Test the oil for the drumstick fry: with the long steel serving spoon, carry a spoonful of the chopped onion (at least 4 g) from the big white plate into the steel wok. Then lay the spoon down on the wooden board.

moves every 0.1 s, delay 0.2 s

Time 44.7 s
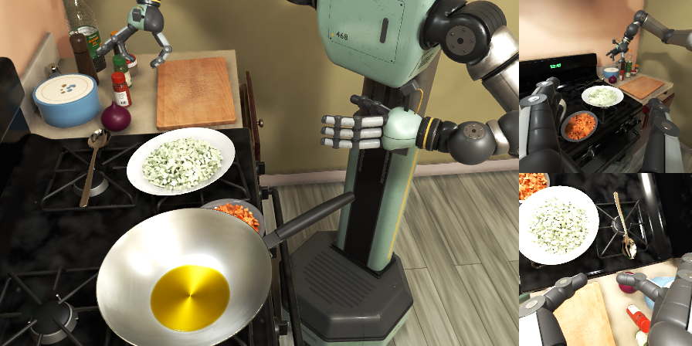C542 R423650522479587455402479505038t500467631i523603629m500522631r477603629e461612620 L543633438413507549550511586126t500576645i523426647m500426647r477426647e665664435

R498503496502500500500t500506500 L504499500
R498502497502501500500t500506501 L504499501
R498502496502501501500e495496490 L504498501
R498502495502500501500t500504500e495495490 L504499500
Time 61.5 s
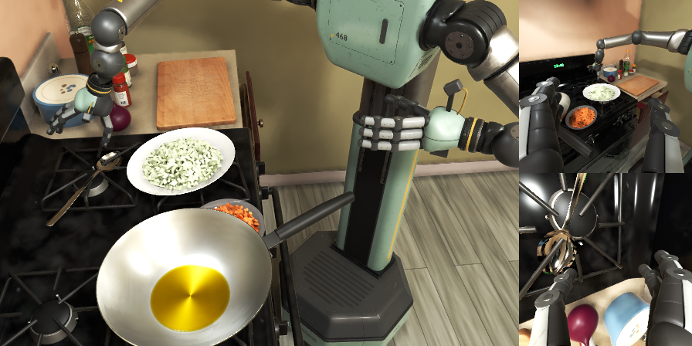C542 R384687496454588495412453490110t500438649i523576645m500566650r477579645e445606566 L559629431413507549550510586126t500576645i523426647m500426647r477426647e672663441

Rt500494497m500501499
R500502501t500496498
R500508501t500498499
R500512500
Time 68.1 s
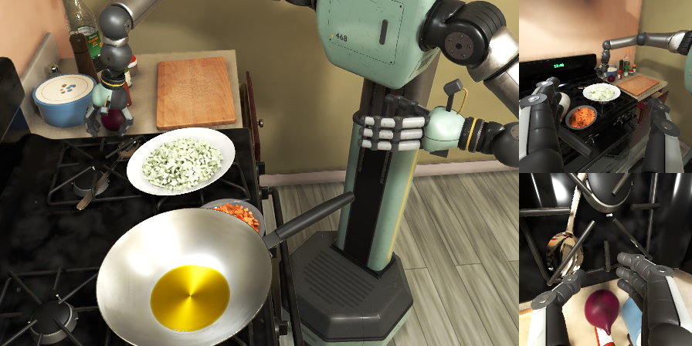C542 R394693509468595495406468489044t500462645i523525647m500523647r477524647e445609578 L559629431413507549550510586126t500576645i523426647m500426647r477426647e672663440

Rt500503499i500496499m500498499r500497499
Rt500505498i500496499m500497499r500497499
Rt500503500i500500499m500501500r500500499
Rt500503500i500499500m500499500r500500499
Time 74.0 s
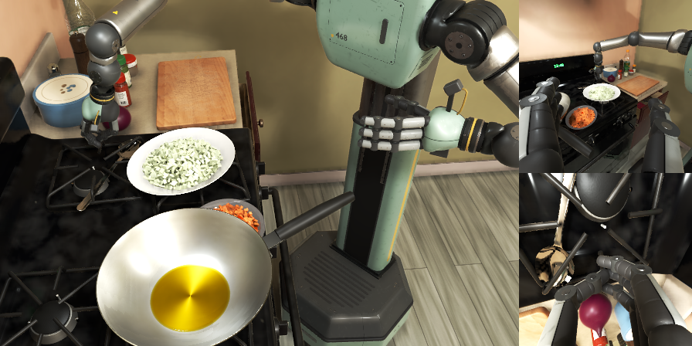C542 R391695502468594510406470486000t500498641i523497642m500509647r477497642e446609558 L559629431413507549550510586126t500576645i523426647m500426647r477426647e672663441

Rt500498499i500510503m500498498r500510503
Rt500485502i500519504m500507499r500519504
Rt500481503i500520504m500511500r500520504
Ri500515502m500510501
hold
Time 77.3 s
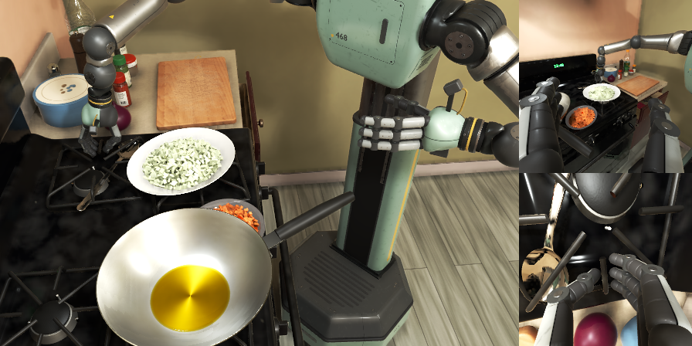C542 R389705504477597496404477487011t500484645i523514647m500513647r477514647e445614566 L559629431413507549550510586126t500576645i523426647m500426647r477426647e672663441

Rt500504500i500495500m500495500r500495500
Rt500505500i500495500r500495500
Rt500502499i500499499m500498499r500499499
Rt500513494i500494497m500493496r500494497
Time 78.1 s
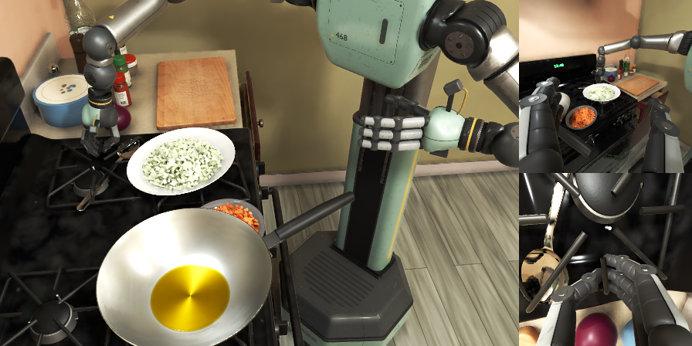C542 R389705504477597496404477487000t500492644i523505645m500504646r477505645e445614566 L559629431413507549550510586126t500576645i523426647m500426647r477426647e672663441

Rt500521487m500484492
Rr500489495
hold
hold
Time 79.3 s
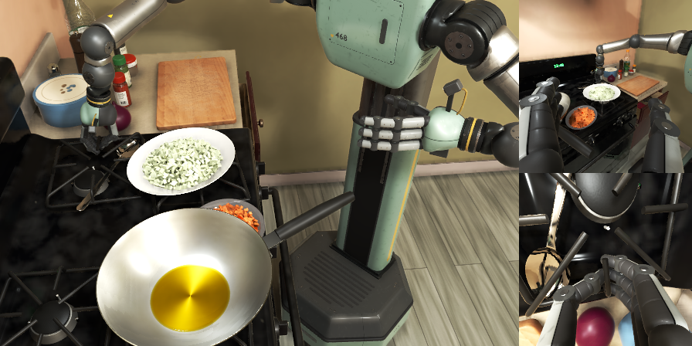C542 R389702504476597501404477485000t500495642i523503644m500506647r477502644e445613562 L559629431413507549550510586126t500576645i523426647m500426647r477426647e672663441

R501491499504500501500
R501492499503500500500
R501495500502500500500t500521487
R501496501i500487494
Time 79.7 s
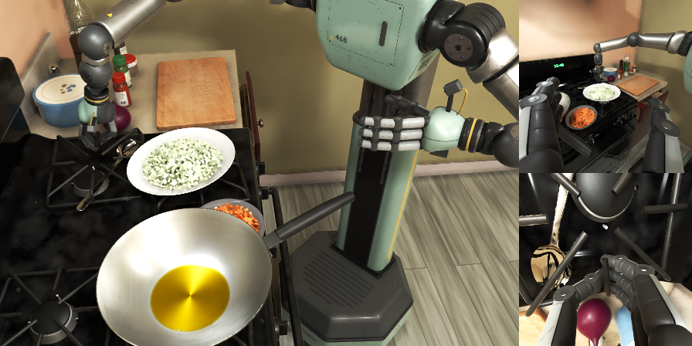C542 R389698503476597508404477484000t500495642i523503645m500506647r477502644e446610557 L559629431413507549550510586126t500576645i523426647m500426647r477426647e672664440

hold
hold
hold
R502499497i500487493
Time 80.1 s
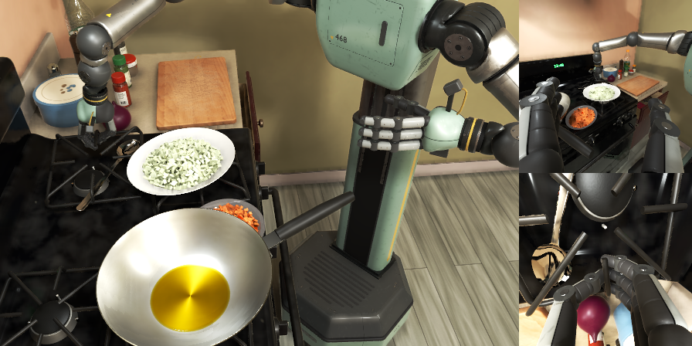C542 R389697503476597509404477483000t500495642i523503645m500506647r477502644e447609555 L559629431413507549550510586126t500576645i523426647m500426647r477426647e672664440

R502499493
R502499490
R502498490
R502498490
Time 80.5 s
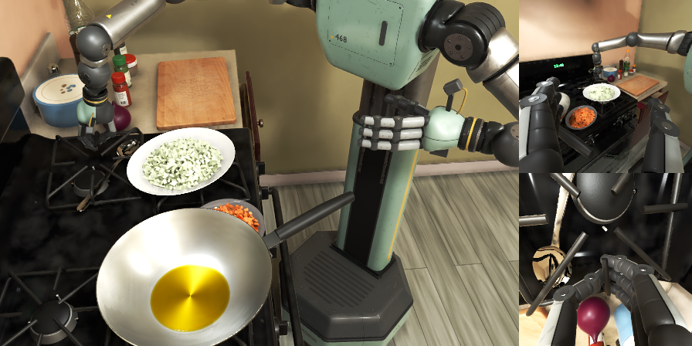C542 R389697501476597509404477483000t500495642i523502645m500506647r477502644e447610553 L559629431413507549550510586126t500576645i523426647m500426647r477426647e672664440

R501498491499501500500
R501499491
R502499491
R502499490
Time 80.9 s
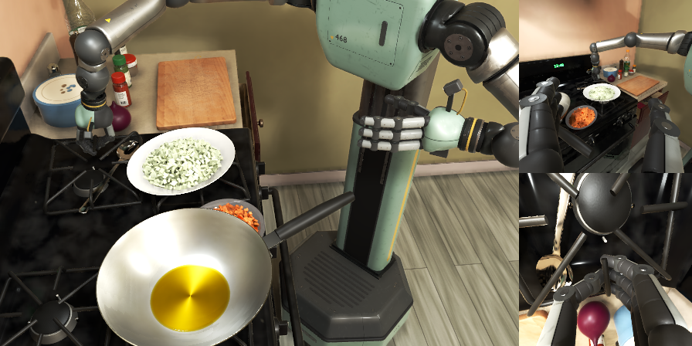C542 R389698497476597509404478484000t500495642i523502644m500506647r477502644e448610548 L559629431413507549550510586126t500576645i523426647m500426647r477426647e672664440

R502499490
R502498491499501500500
R501498493t500521488
R501498496
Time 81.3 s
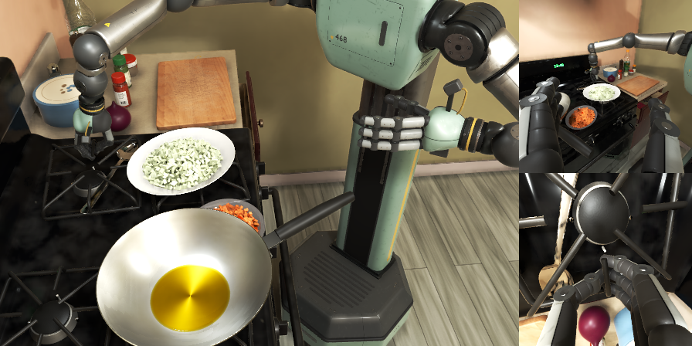C542 R390698492476597509404478484000t500495642i523502644m500506647r477502644e450611543 L559629431413507549550510586126t500576645i523426647m500426647r477426647e672664440

hold
hold
hold
Rr500488494
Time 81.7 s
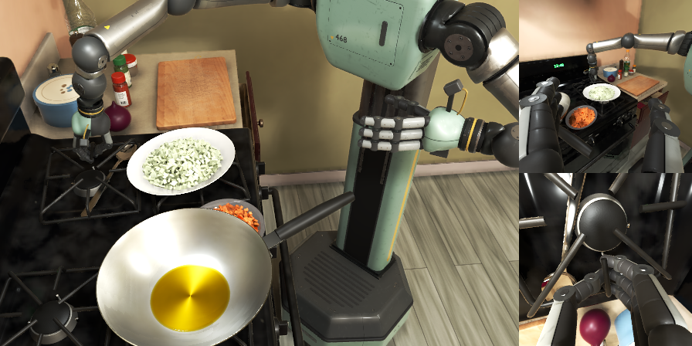C542 R390698489476597509404478485000t500495642i523502644m500506647r477502644e450612540 L559629431413507549550510586126t500576645i523426647m500426647r477426647e672664440

R502498500
R501498496
R500498492
R500498489
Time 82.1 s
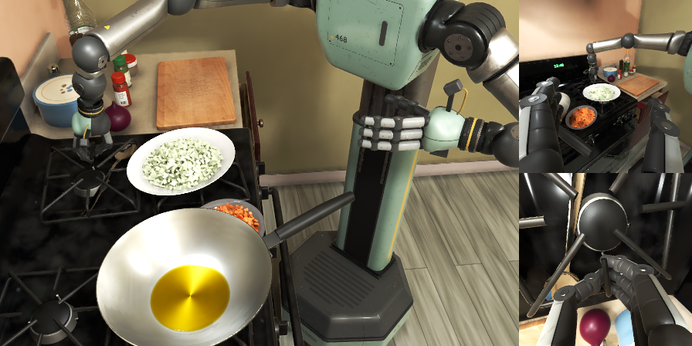C542 R390698489476597509404478485000t500495642i523502644m500506647r477502644e450612540 L559629431413507549550510586126t500576645i523426647m500426647r477426647e672664440

R500498489
R500498489
R500498489
R500498489
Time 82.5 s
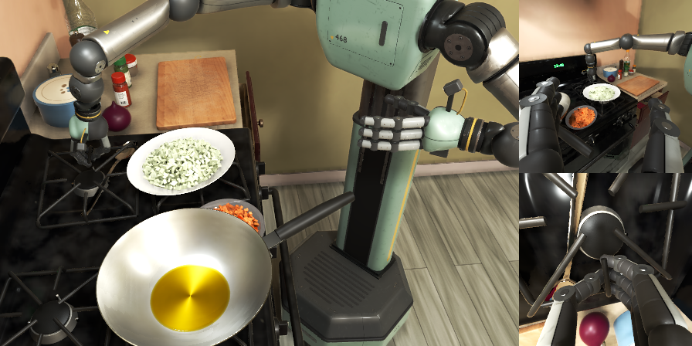C542 R389698485476597509404478485000t500495642i523502644m500506647r477502644e453613533 L559629431413507549550510586126t500576645i523426647m500426647r477426647e672664440

R501499490
R501501491e520512472
R501499489499500501500e519513474
R501497488498500501500e515511481
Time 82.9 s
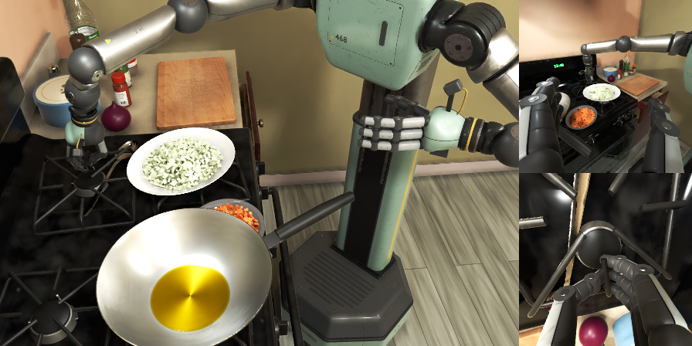C542 R388698480477597509404478485000t500495642i523502644m500506647r477502644e460617522 L559629431413507549550510586126t500576645i523426647m500426647r477426647e672664440

R502498489e510507488
R502499492
R503499494499500500500
R503499497
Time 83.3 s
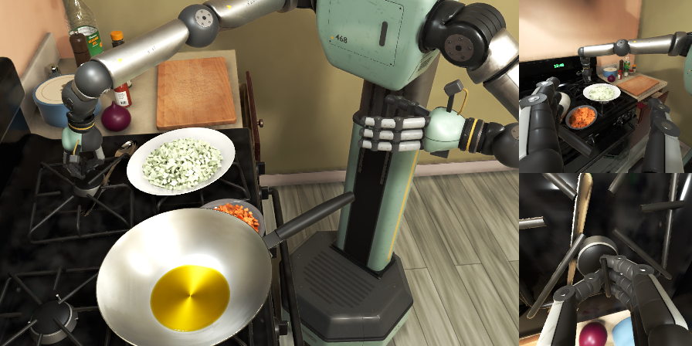C542 R388699473476597507404477486000t500495642i523502644m500506647r477502644e466621514 L559629431413507549550510586126t500576645i523426647m500426647r477426647e672664440

hold
R502498503499500500500
hold
R502498503
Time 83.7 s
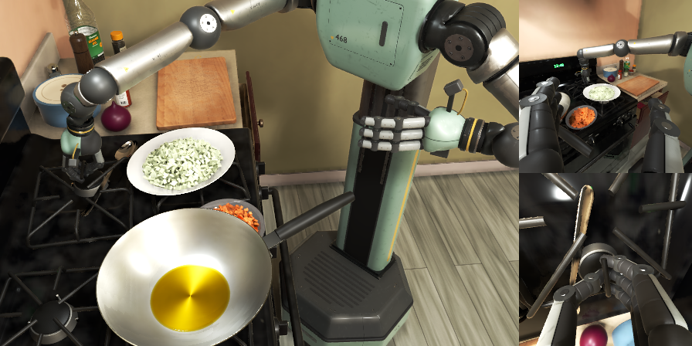C542 R389699471476597507404477486000t500495642i523502644m500506647r477502644e467621513 L559629431413507549550510586126t500576645i523426647m500426647r477426647e672664440

hold
hold
R501500503499500500500
R500502504498500500500
R500504505497500500500e495501505
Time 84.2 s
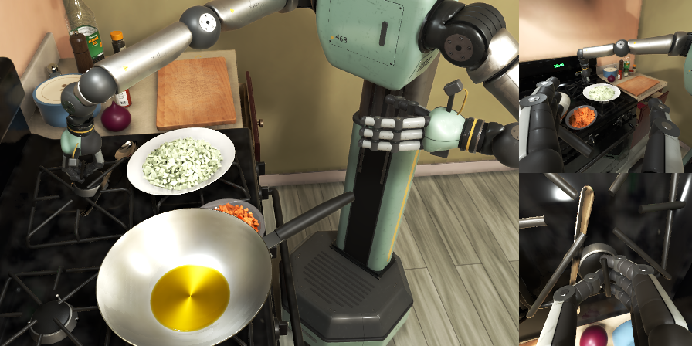C542 R389699471476597506404477486000t500495642i523502644m500506647r477502644e467621513 L559629431413507549550510586126t500576645i523426647m500426647r477426647e672664440

R501504504496500500500e493498509
R502503503496500500500e492497510
R502503504497500500500t500516491i500491495m500486493r500491495e493498510
Rt500505498i500497499m500495498r500497499e496499505
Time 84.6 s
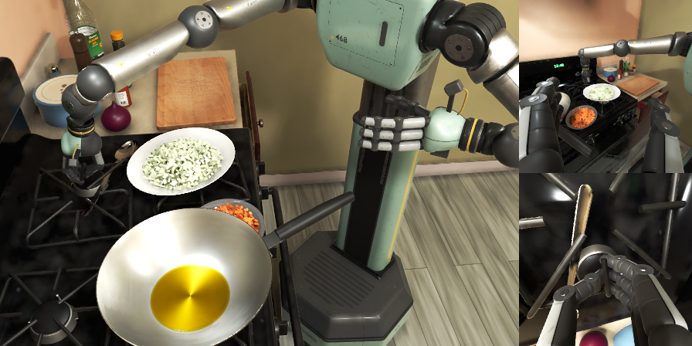C542 R388701471476597503404477487000t500495642i523502644m500506647r477502644e465621515 L559629431413507549550510586126t500576645i523426647m500426647r477426647e672664440

Rt500499500i500501500m500500499r500501500
Rm500501500
Rt500499500i500501500r500502500
Rt500499500i500501500
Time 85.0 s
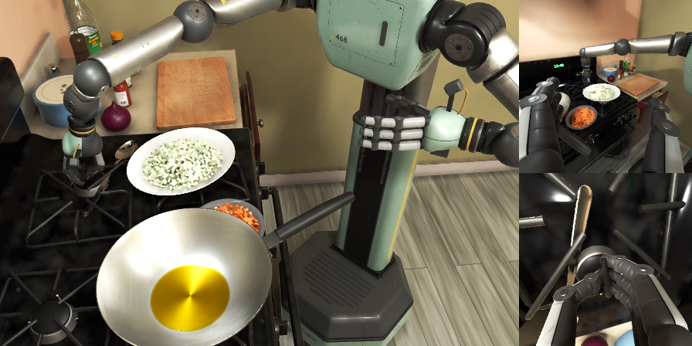C542 R388702471476597500404477487000t500494642i523502644m500507648r477502644e462620518 L559629431413507549550510586126t500576645i523426647m500426647r477426647e672664440

Rt500497500i500503500m500502499r500503500
Rt500492501i500509501m500507499r500509501
Rt500487502i500513502m500511499r500513502
Rt500484502i500516502m500513500r500516502
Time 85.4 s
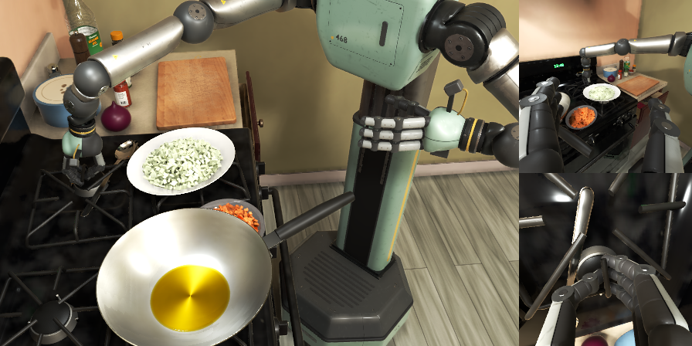C542 R388702471476597500404477487000t500492643i523504645m500508648r477504644e462620518 L559629431413507549550510586126t500576645i523426647m500426647r477426647e672664440

Rt500484502i500516501m500513500r500515502
Rt500484501i500515500m500513500r500515501
Rt500485500i500514500m500512500r500514500
Rt500482500i500513500m500512500r500513500
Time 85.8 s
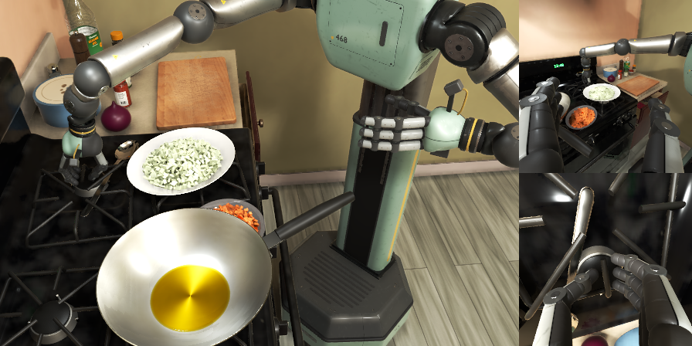C542 R388702471477597500404477487025t500478645i523519647m500521647r477519646e462620518 L559629431413507549550510586126t500576645i523426647m500426647r477426647e672664440

Rt500478499i500512500m500512500r500512500
Rt500475499i500512500m500512500r500512500
Rt500475498i500513500m500510500r500510500
Rt500478499i500512500r500507500
